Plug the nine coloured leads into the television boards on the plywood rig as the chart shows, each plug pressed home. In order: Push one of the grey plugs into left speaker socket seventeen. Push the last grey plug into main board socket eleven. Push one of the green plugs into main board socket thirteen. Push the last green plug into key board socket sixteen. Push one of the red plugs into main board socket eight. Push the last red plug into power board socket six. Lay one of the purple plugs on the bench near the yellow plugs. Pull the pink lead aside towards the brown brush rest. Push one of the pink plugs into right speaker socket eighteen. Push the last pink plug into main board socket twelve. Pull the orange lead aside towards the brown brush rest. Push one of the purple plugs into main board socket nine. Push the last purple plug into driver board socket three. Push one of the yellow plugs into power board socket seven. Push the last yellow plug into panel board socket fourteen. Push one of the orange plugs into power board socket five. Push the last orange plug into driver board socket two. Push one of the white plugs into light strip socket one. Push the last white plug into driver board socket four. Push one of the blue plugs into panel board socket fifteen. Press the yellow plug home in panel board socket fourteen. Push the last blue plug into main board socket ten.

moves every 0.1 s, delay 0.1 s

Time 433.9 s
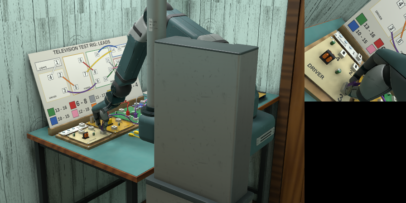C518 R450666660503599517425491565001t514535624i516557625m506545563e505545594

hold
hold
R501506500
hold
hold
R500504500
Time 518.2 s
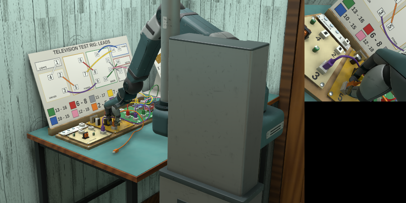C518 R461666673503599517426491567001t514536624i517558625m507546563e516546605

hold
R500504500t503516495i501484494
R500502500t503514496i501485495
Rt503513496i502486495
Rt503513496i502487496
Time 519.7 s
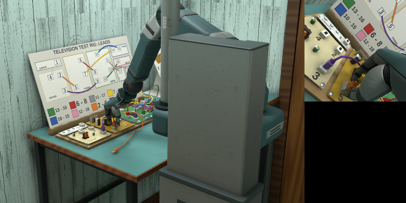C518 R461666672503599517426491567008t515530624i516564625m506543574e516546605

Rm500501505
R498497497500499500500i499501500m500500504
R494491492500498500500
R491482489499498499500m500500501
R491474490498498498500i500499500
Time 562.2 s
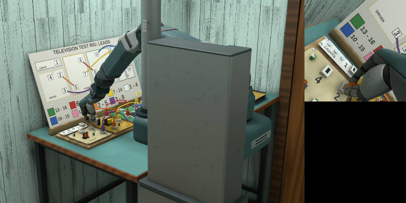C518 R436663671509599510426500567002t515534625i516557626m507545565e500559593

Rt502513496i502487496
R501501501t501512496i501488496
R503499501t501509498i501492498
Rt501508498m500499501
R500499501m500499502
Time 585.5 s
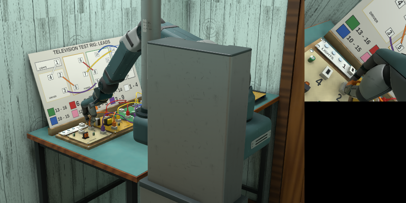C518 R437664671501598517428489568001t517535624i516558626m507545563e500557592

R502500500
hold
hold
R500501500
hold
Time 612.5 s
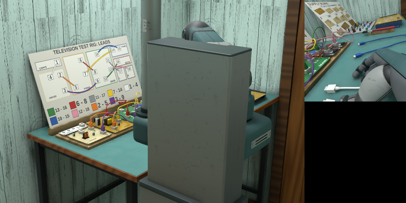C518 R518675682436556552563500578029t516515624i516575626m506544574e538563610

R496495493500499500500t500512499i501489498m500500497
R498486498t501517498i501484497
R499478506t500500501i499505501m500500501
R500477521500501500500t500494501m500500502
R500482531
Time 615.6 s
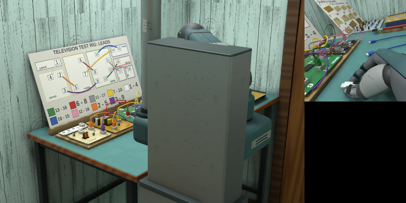C518 R510675687433556550559500580002t517534625i516560626m507544574e534565610

R500485500m500500497
R500478500t500516495i502484495m500500497
R500477500t501511497i502490497m500500497
R500485500t500509498i501492498m500500497
Rm500500497
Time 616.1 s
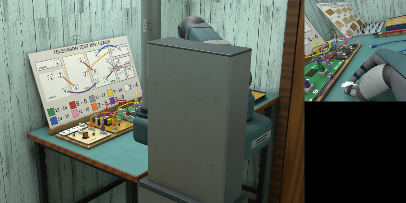C518 R510667687433556549559500580001t516535625i516559626m507544569e535556608

Rm500500497
Rt501509497m500500497
R500497499
R499477498497497494500m500500497
R499454497493494488500
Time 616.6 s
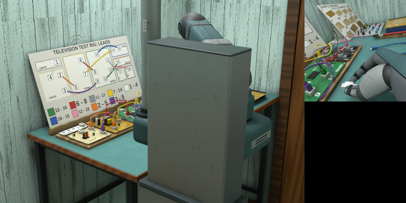C518 R509661686435561546557499582002t516535625i516559626m507544565e535553607

R499440495491492484500t501510497i502490497m500501498
R499438494490491484500t501512497i502488496
R498438495490489483500t501513496i502487495
R498439495491487482500t501515495i502485494
R498439495492486482500t502517494i503484494
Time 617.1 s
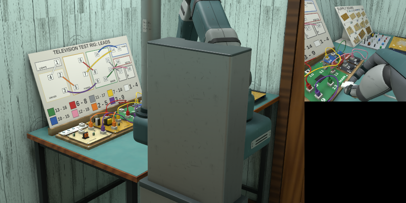C518 R510631683450583524541499591002t516535625i516559625m507545563e538523590

R497439495493484482500t502519493i503483493
R497439495494482481500
R497440494495480481500
R496440494496477480500t501518494
R496442493498474479500
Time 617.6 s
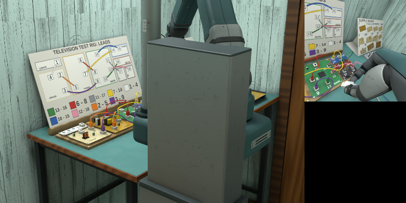C518 R510604680473596505512499599001t516536624i516559625m507545563e540508575

R495444493500472478500
R495445492502470478500
R495446491505468478500
R496448489507468478500
R496448488510469479500
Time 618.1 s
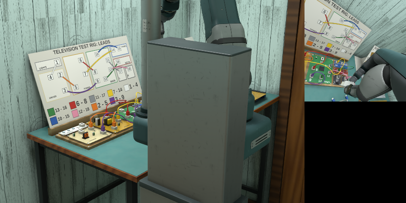C518 R509576675511599506459499591001t516535625i516559625m507545563e541502564

R497449488512470480500
R497449488514472482500t501516495i502485495m500500499
R498453487515476484500t501510497i502490497
R499469491510485490500t500509497i501492498
R500487497504494496500t501508497
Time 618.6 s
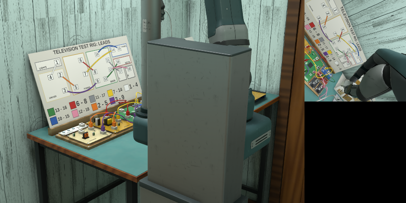C518 R508552671531588537424500564002t516535625i516559626m507545562e543497551

hold
hold
R500499499500500500500
hold
hold
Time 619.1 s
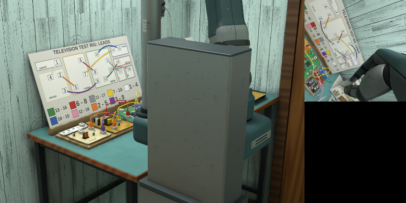C518 R508551671531587538423500564002t517535624i516559626m507545562e543497551

hold
R486501482497500502500
R472501465494499505500
R465500455493499506500
R464500454492499506500t500510497i502489496
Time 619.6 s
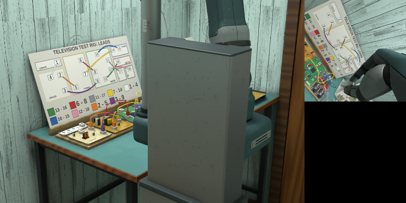C518 R497552657525592531422500563002t517535624i516559626m507545562e543496545

R464501455492500506500t500512497i502487496
R463501455492500506500t501514496i503486495
R462501454492500506500t501516495i503485495
R462501454492500506500t501517494i503483494
R463502455492500506500t501518494i502482493
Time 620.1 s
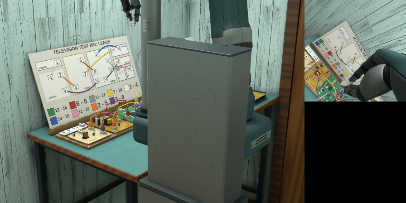C518 R479552635515597519422500563001t516536625i517559626m507545562e545494537

R463502454492500506500
R462501454492500507500
R462501454492501507500
R462502454492501507500
R464502456492500506500
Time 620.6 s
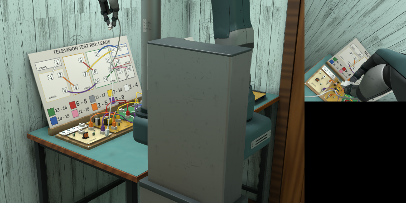C518 R460553613504600506423499563001t516536625i516559626m507545562e546494532

R476501470
R489500486497500502500
hold
Rt501513496i502487496
Rt501508497i501491497
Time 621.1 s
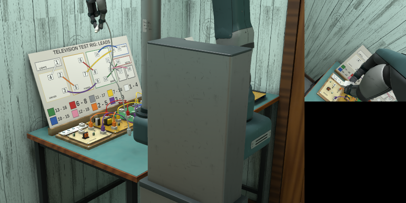C518 R455554607501600503423499563001t516536625i516559626m507545562e546494532

hold
hold
hold
hold
R500500500500500500500
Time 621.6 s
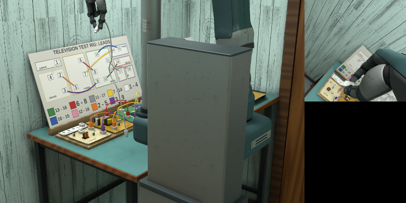C518 R455554607501600503423499563002t516535624i516559626m507545562e546494532

hold
hold
hold
hold
hold
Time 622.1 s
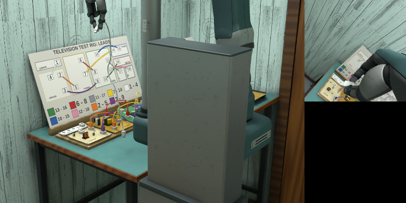C518 R455554607501600503423499563002t516535624i516559626m507545562e546494532

hold
hold
hold
hold
hold
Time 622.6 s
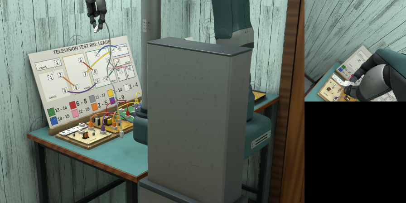C518 R455554607501600503423499563002t516535624i516559626m507545562e546494532

hold
hold
hold
R494515500
R489530500499500501500
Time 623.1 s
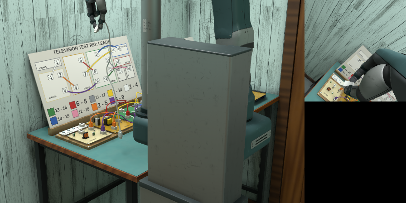C518 R454555607501600502423499563002t516535624i516559626m507545562e545494532

R487539502
R492538505499500500500
R501537511501500499500
R508537517502500498500
R513538524503500498500
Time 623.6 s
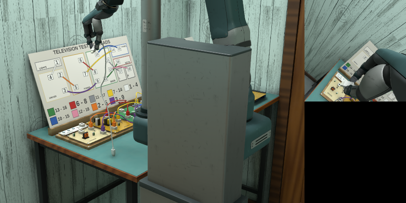C518 R452575611502600502423500564002t516535624i516559626m507545562e539495538

R514539530504500497500
R512541534504501497500t501510497m500500501
R508542536504501498500t501512496i502489496
R502543538503501498500t501514496i502487496
R496542540503501499500t501515495i502486495
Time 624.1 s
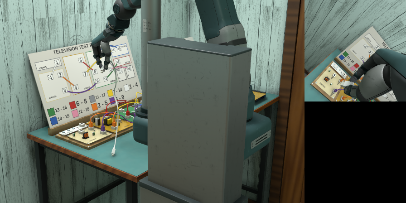C518 R457597628507599508423500564002t517535624i516559626m507545563e529500551

R490539542503502500500t501517494i503484494
R485536543t501518494i503482493
R481534544502502501500
R477533545502503502500
R476532545502503503500
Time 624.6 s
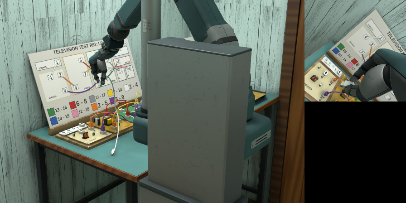C518 R448617653507599510426498567001t517536624i516559626m507545563e516514571

R476531545502503503500
R476531545502502503500
R476531544502502502500
R476532544502502502500
R476531542502502503500
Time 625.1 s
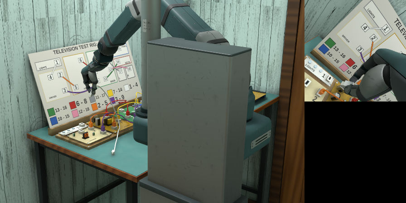C518 R437632673505599512429495570001t517536624i516559626m507545563e505539588

R479532536502502503500
R483532528
R488532516502500502500
R491532507
R493531500
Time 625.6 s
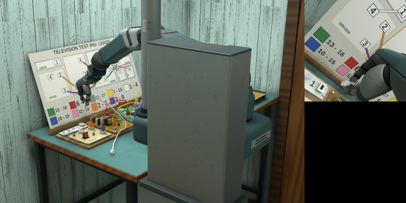C518 R430651686503599513430492571001t517536624i516559626m507545563e500566595

R496530497t501512496i502487495m500500499
R497527497t501511497i502489496
R498522497t500508497i501491497
R498513498
hold
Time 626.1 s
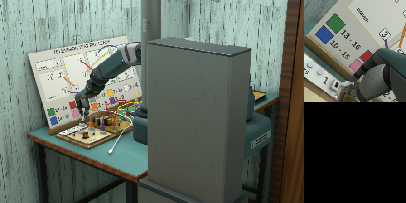C518 R428662685502599514430492571002t517535624i516559626m507545562e499576595

Rt500509498m500500501
hold
hold
hold
hold
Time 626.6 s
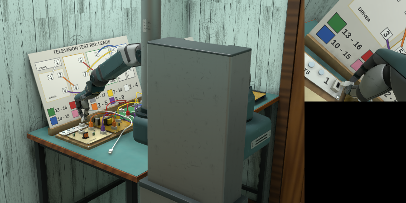C518 R428662684502599514430491571002t516535625i516559626m507545563e499576595

R504502503
R508505506i501492498
R507508505t500508498i501493498
R502508502m500499501
R500505500t500507498
